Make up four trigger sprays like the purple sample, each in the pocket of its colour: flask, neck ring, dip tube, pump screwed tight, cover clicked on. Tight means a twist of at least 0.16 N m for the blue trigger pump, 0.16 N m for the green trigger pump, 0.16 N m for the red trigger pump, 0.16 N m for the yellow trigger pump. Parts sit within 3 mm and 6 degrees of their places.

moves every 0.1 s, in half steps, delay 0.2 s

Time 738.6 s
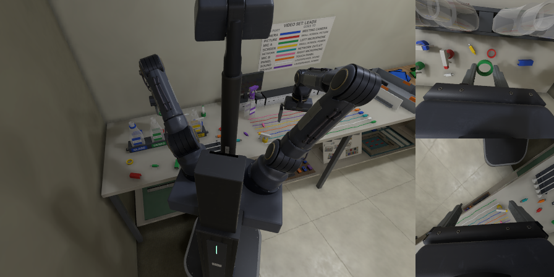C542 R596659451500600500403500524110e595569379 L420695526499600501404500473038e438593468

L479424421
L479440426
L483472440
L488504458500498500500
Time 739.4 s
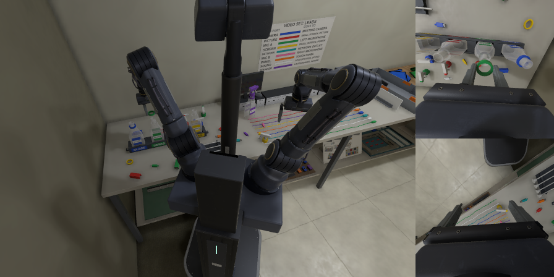C542 R596659451500600500403500524110e595569379 L413677502500600501404500472038e438575441

hold
L501502498
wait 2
L500502500
hold
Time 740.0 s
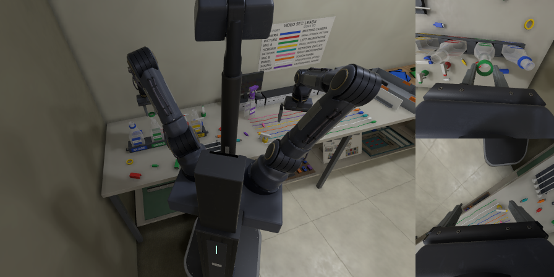C542 R596659451500600500403500524110e595569379 L413679502499600501404500472038e438576442

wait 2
L501510496510500504500
L501518496522500506500
L501520496529500509500
L501518496529500509500
L501518496519500506500
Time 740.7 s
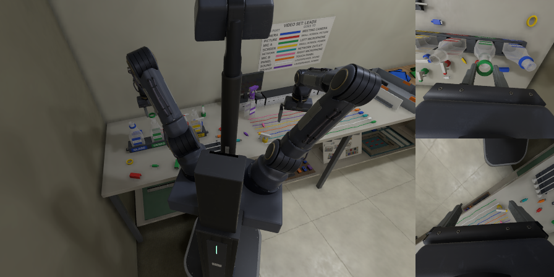C542 R596659451500600500403500524110e595569379 L413681501497600508404500472038e438575439

L500516500
L499512504496500499500
L498508506487500497500
L499508504480502493500
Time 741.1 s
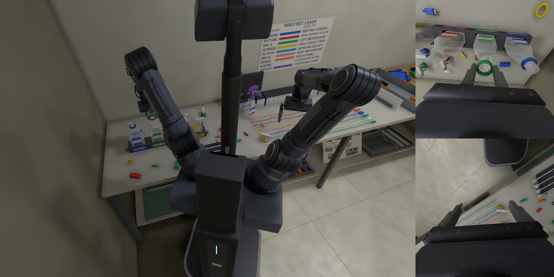C542 R596659451500600500403500524110e595569379 L414684501493597522404500472038e438574436

L500512503472500492500
L501514498474500493500
L501512496481500494500
L501508496490500496500
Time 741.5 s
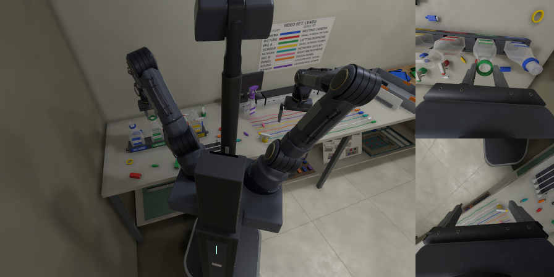C542 R596659451500600500403500524110e595569379 L413686502497600508404500472038e437577443

hold
hold
hold
L500512497
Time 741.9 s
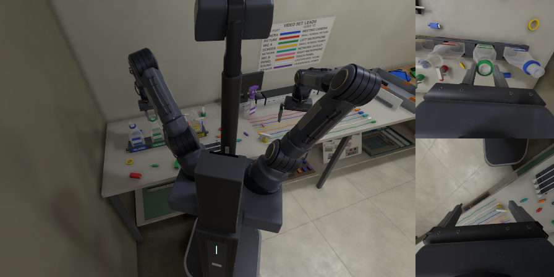C542 R596659451500600500403500524110e595569379 L413688502500600498404500472038e437579447

L500522497
L500524497
L500520500
L500514500
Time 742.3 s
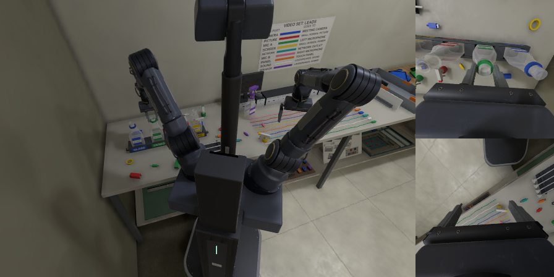C542 R596659451500600500403500524110e595569379 L413690502500600499404500472038e436580448

L500506500500500500512
hold
hold
L500502497
